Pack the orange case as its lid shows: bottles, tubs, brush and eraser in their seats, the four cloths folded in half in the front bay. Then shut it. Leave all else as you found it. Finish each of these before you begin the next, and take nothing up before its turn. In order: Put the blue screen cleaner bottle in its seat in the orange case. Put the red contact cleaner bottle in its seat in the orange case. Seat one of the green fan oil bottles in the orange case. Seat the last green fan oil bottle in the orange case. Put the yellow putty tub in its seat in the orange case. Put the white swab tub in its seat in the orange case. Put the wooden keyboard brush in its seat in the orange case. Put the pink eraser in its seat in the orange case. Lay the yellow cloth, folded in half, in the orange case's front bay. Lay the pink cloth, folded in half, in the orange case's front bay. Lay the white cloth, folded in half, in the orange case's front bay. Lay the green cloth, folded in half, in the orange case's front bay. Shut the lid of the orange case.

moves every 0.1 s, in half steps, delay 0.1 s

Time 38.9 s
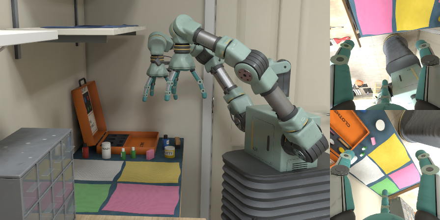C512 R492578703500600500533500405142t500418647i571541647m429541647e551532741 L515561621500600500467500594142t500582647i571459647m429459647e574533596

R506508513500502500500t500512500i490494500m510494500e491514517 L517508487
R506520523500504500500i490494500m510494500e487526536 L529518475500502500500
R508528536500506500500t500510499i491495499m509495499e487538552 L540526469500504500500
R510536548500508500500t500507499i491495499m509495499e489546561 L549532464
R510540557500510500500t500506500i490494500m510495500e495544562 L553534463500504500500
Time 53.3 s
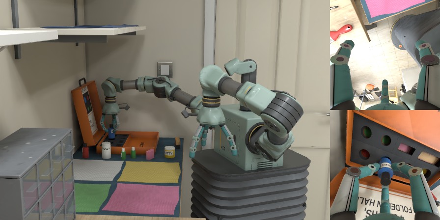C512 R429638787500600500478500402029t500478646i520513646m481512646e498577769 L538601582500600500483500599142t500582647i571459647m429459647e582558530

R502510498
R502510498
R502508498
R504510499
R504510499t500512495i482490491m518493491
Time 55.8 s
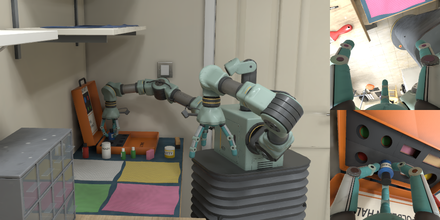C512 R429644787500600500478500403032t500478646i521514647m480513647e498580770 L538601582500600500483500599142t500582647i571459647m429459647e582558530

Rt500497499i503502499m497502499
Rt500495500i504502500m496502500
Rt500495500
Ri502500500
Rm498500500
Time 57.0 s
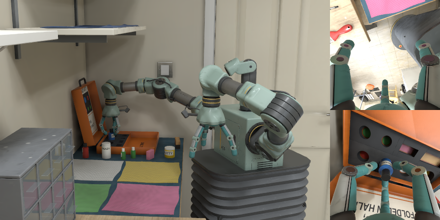C512 R429639787500600500478500403042t500471646i525515646m475515646e498577769 L538601582500600499483500599142t500582647i571459647m429459647e582558530

R511416473500502500500
R518432456500512500500
R525452439500524500500
R529470426500534500500
R533480417500536500500e531476518
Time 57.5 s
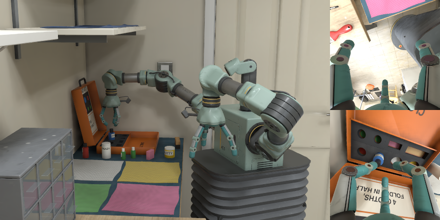C512 R432626778500600500468500405042t500471646i525515646m475515646e503568769 L538601582500600500483500599142t500582647i571459647m429459647e582558530

R535484409500536500500
R535484407500536500500
R531486404500536500500
R525488403500536500500
R516494401500534502500
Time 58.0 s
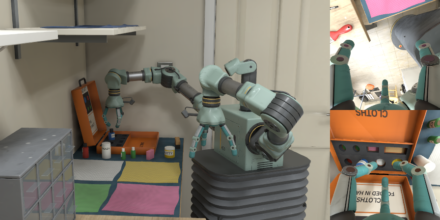C512 R438624761499600501447500415042t500471646i525515646m475515646e508565772 L538601582500600500483500599142t500582647i571459647m429459647e582558530

R506498399501534506500
R499502400501534508500e478494476
R495504402501534508500
R491504403501534508500
R486506406503534509500
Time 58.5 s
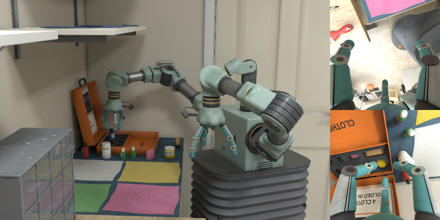C512 R438625741496600502428499431042t500471646i525515646m475515646e506562768 L538601582500600500483500599142t500582647i571459647m429459647e582558530

R473506414503530507500
R456508427501526506500
R435508446499520506500
R421510464499516504500
R412512478499512504500
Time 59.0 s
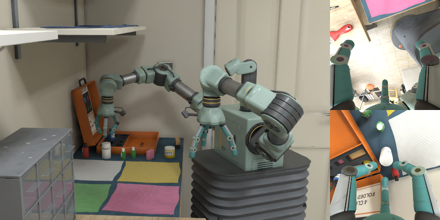C512 R429627726492600505416496446042t500471646i525515646m475515646e497560756 L538601582500600500483500599142t500582647i571459647m429459647e582558530

R409512486499510504500
R413516497499508504500
R422518506
R439516513
R455512512
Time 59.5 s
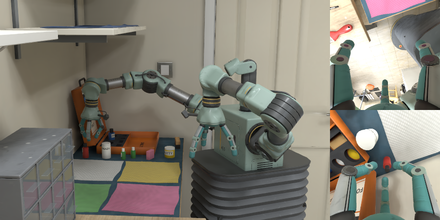C512 R411630724492600505413495451042t500471646i525515646m475515646e485566741 L538601582500600500483500599142t500582647i571459647m429459647e582558530

R476506508
hold
hold
hold
hold
R502498500
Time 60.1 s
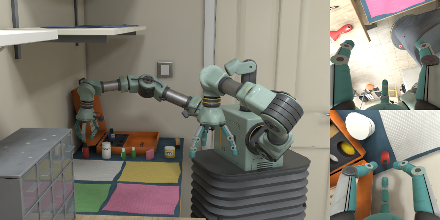C512 R406632726491599505413495451042t500471646i525515646m475515646e481571735 L538601582500600500483500599142t500582647i571459647m429459647e582558530

hold
R502500500t500504500i496498500m503498500
R502504500
R500512500i496497500m503498500
R500522500t500499500i500499500m500500501
R500530500t500504499i494496498m506496498
R502536500t500502500i499499500m502499500
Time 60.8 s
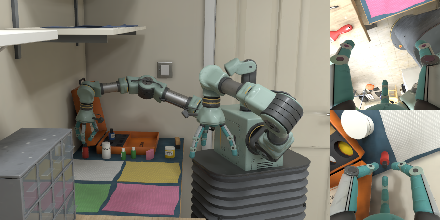C512 R405635726491599505413495451035t500474646i522512646m477513647e481572735 L538601582500600500483500599142t500582647i571459647m429459647e582558530

R502532500t500504499i494497498m506496498e487526502
R504526501t500500501i501501501m499500501
R504516501t500503499i495497498m505497498
R504508501500500500500t500499501i503502501m498501501
hold
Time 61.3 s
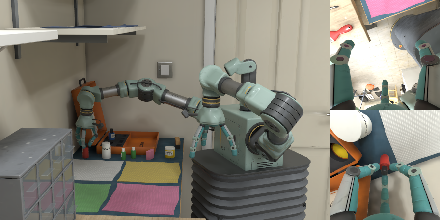C512 R405641726491599505413495451025t500478646i517510645m482510645e480575737 L538601582500600500483500599142t500582647i571459647m429459647e582558530

hold
hold
Rt500505500i497498500m504498500
hold
Rt500505500i497498500m504498500
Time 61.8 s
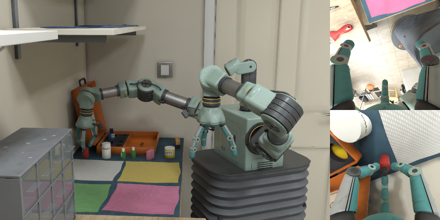C512 R405641726491599505413495451027t500479647i519511646m481510646e480575737 L538601582500600500483500599142t500582647i571459647m429459647e582558530

Rt500505500i497498500m504498500
Rt500505500i497498500m504498500
Rt500505500i497498500m504498500
Rt500505500i496498500m504498500
Rt500505500i501500500m504498500
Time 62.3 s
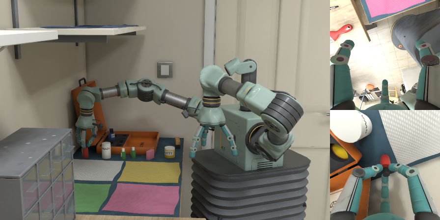C512 R405641726491599505413495451016t500486647i516509647m487508647e480575737 L538601582500600500483500599142t500582647i571459647m429459647e582558530

Rt500506500m500500499
Rt500504498i495497498m504497498
Rt500510494i485491492m513491492
Rt500516490i477487486m522487486
Rt500518488i474485483m524487483
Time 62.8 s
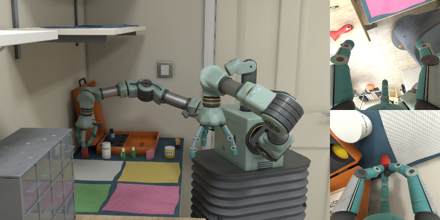C512 R405641726491599505413495451013t500489646i516509647m488506646e480575736 L538601582500600500483500599142t500582647i571459647m429459647e582558530

Rt500518489
hold
hold
R504490501
R504478499
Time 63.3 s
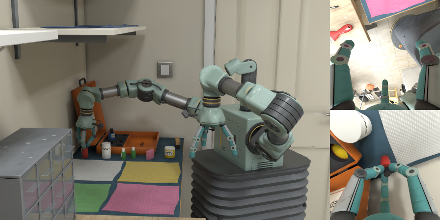C512 R405641726491599505413495451012t500489646i516509647m489505646e480575736 L538601582500600500483500599142t500582647i571459647m429459647e582558530

R507458497
R511440494
R522426492
R530422489
R541424489
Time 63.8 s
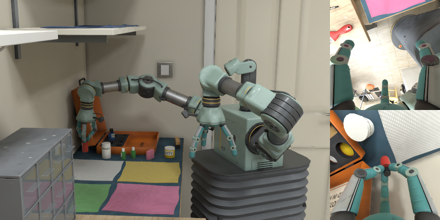C512 R407631725491599505413495451012t500489646i516509647m489505645e481571736 L538601582500600500483500599142t500582647i571459647m429459647e582558530

R550428491
R562440497e538454537
R570454504e543460552
R579470512e548470563
R582480517
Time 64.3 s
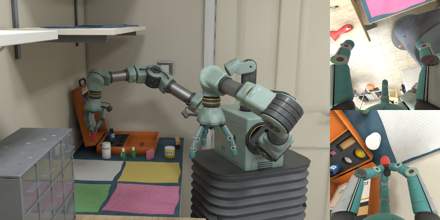C512 R419619724491599505413495451012t500489646i516509647m489505645e491559746 L538601582500600500483500599142t500582647i571459647m429459647e582558530

R586488521
R583492525
R575494538
R562496550
R545500565
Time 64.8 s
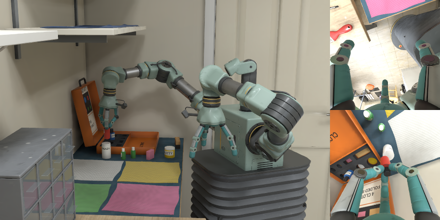C512 R435617730491599505413494451012t500489646i516509647m489505645e503556760 L538601582500600500483500599142t500582647i571459647m429459647e582558530

R531502575
R522504581
R518504582e525524543
R518504582
R515504584
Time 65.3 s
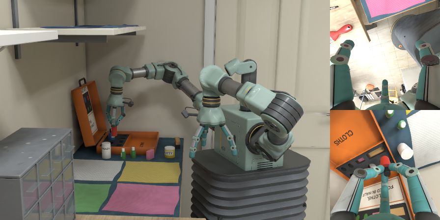C512 R439618745491599505413495451012t500489646i516509647m489505645e509558769 L538601582500600500483500599142t500582647i571459647m429459647e582558530

R515504584
R515506584
R514504584
R512506583
R510506583
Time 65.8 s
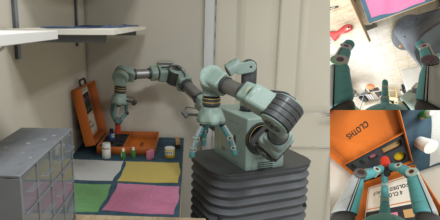C512 R442620764491599505413495451012t500489646i516509647m489505645e516564778 L538601582500600500483500599142t500582647i571459647m429459647e582558530

R508506583
R504506582
R501508584
R501508584
R501508584e493520507
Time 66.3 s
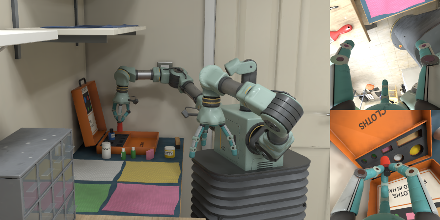C512 R442622780491599505413495451012t500489646i516509647m489505645e518567781 L538601582500600500483500599142t500582647i571459647m429459647e582558530

R497508583e487520502
R494510580e478518496
R483510572e464514483
R473512560e452514473
R472510544
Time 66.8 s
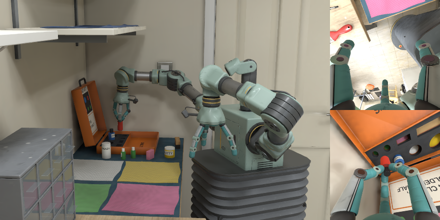C512 R440625796491600505413495451012t500489646i516509647m489505645e516571781 L538601582500600499483500599142t500582647i571459647m429459647e582558530

R474508530
hold
R495500507
hold
hold
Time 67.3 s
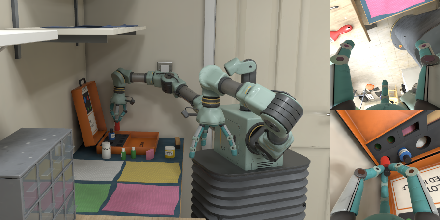C512 R436627801491599505413495451012t500489646i516509647m489505645e508573777 L538601582500600500483500599142t500582647i571459647m429459647e582558530

hold
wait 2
R502496500500504500500
R500498502498512502500
R498500502496520501500
R495502503496524501500
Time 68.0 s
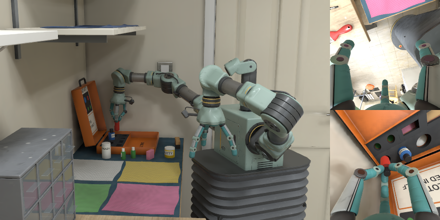C512 R436627802491599505411494456012t500489646i516509647m489505645e508573776 L538601582500600500483500599142t500582647i571459647m429459647e582558530

R495502503496528501500
R493502505495530503500
R493502505493532503500
R493502505493532503500
R495502503493532503500
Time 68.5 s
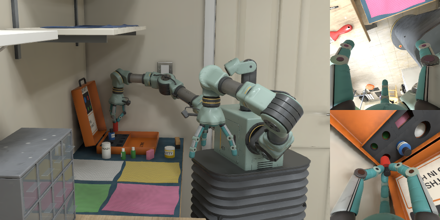C512 R434628803491600503404492473012t500489646i516509647m489505645e505574774 L538601582500600500483500599142t500582647i571459647m429459647e582558530

R496504501493530503500
R498506502495526503500
R498508502496522501500
R500510502498514502500
R500510500
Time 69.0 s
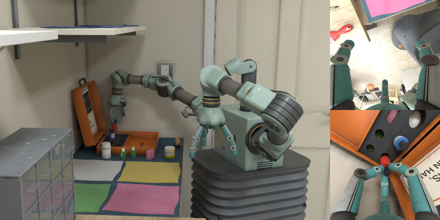C512 R432630804490599501401490493012t500489646i516509647m489505645e502577773 L538601582500600500483500599142t500582647i571459647m429459647e582558530

R502510500
R502510498
R504510499
hold
R504502499
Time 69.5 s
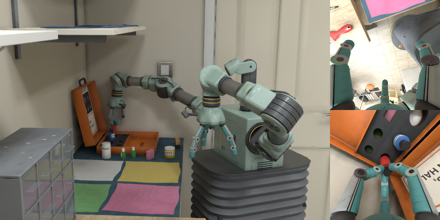C512 R432633804489599501401490495012t500489646i516509647m489505645e502578773 L538601582500600500483500599142t500582647i571459647m429459647e582558530

hold
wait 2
R503498496
R503500496
R503504496
R505506497
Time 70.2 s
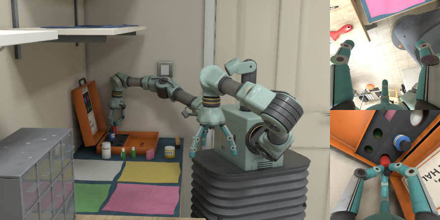C512 R432634804489599501401489494012t500489646i516509647m489505645e502578773 L538601582500600500483500599142t500582647i571459647m429459647e582558530

R505508497
R505508497
R505508497
R502508498
R502508498
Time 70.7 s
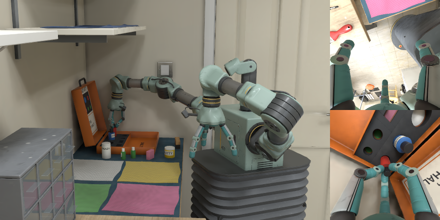C512 R432636804489599501401489494012t500489646i516509647m489505645e502579774 L538601582500600500483500599142t500582647i571459647m429459647e582558530

R502508498
R504508499
R504508499
R504508499
R504508499
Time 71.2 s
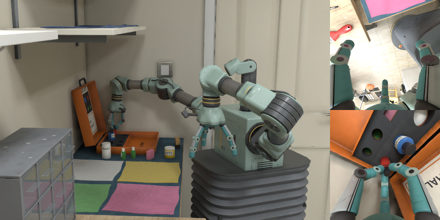C512 R431639804489599501401489494012t500489646i516509647m489505645e503580775 L538601582500600500483500599142t500582647i571459647m429459647e582558530

R504508499
R504508499
R504496499
hold
hold
